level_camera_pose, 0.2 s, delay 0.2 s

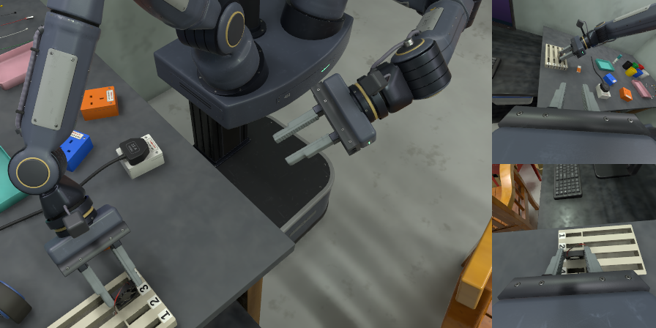R -192 694 286, 45 74 -50, -74 0 -67, 39. L 66 551 453, -85 43 -31, -45 -30 84, 30. Camera 764, 0 80 61, 100 0 0
R452674321545574450426500433039 L516638363415543469455470584030

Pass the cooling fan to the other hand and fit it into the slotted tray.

R452676321545574450425500433029
